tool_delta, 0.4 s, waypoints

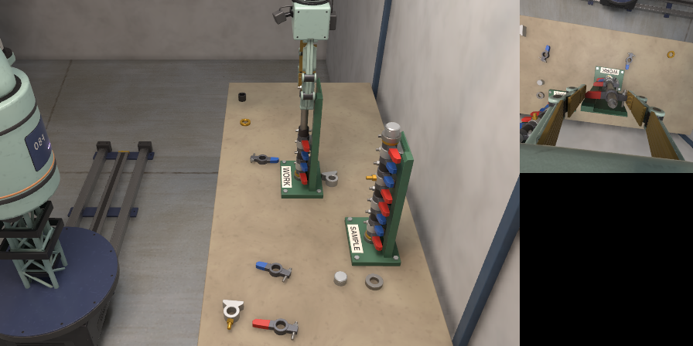R 114 663 1156, 0 100 0, 1 0 100, 100. Base. Camera 977, 0 63 78, 100 1 0

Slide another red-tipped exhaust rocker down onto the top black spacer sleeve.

R500500572500499500492 B500500500
